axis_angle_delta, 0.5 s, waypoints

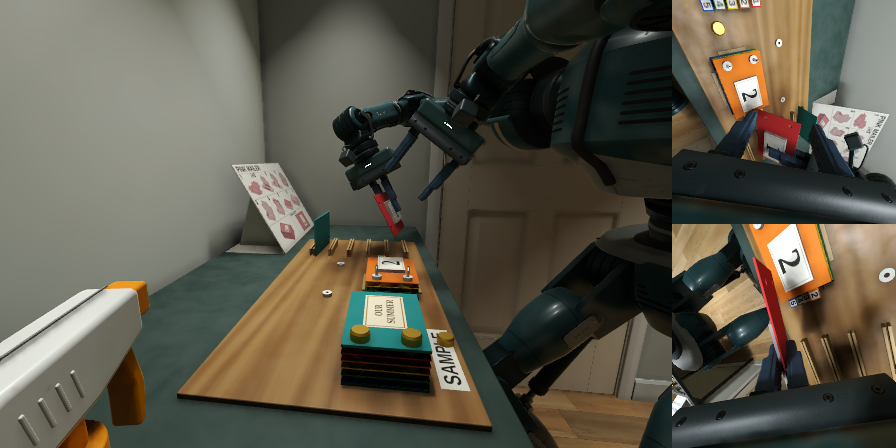R 339 -254 780, -41 27 -87, 76 -42 -49, 8. L 361 -122 852, 47 -40 -79, 61 -50 61, 67. Base. Camera 578 390 887, -17 -96 -21, -98 17 0

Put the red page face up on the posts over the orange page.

right position: 2.2 7.3 3.2; rotation: 0.46 0.80 -0.38 21.4; gripper: 0.0
